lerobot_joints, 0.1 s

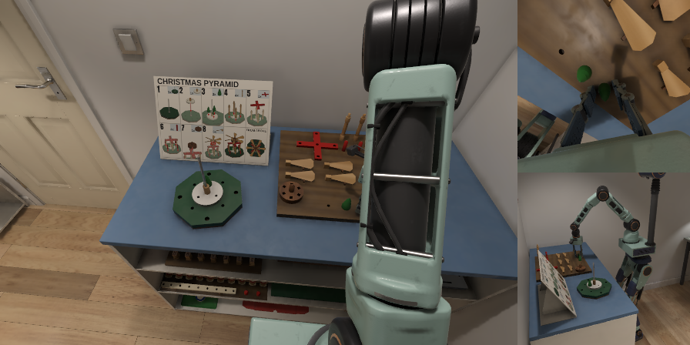R joints -5 39 -26 109 18 38 -90, 469 -147 43, -5 -8 -100, 86 -51 0, 40. Torso joints 405. Base. Head 5 48. Camera -1 142 680, 67 6 -74, 9 -100 0
{"j1.pos": -5.3, "j2.pos": 39.4, "j3.pos": -26.2, "j4.pos": 108.7, "j5.pos": 18.5, "j6.pos": 37.9, "j7.pos": -90.2, "grip.pos": 29, "t1.pos": 405.2, "forward.pos": 0.0, "left.pos": 0.0, "turn_left.pos": 0.0, "pan.pos": 5.1, "tilt.pos": 48.1}

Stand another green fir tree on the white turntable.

{"j1.pos": -5.3, "j2.pos": 39.3, "j3.pos": -26.2, "j4.pos": 108.7, "j5.pos": 18.4, "j6.pos": 38.0, "j7.pos": -90.1, "grip.pos": 0, "t1.pos": 405.2, "forward.pos": -0.1, "left.pos": 0.1, "turn_left.pos": 0.0, "pan.pos": 5.1, "tilt.pos": 48.0}
